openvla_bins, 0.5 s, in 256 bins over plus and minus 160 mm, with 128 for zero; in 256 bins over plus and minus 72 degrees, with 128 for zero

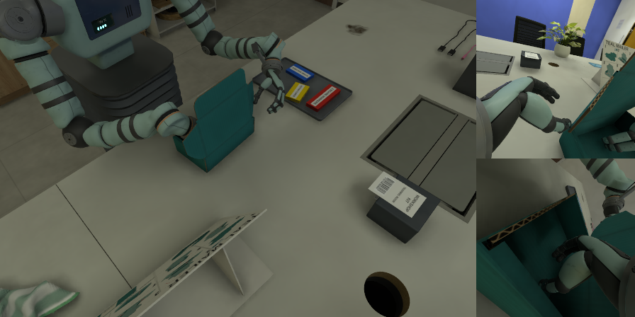R -75 -33 919, 29 74 60, 66 -61 43, 46, tips 12 10 104, 18 69 105, 4 68 105. L 75 -164 901, -57 82 2, -74 -52 43, 43, tips 12 -14 104, 18 -69 106, 3 -69 105. Base. Camera 1470, -3 -61 -79

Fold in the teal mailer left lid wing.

128 128 128 128 128 128 150 128 128 128 129 128 128 128 128 128 102 135 122 128 128 128 159 128 131 128 128 128 128 128 128 128 128 128 128
